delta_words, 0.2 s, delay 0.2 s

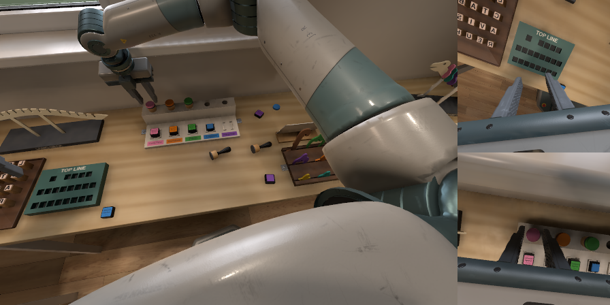R -291 435 495, -4 95 30, 99 -1 16, 39. L -510 363 154, 1 100 1, 79 -1 62, 50. Base. Camera 548, 0 85 53, 100 0 0

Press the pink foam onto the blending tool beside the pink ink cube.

R up 1 away 2 tipaway 0 L right 0 tipaway 0
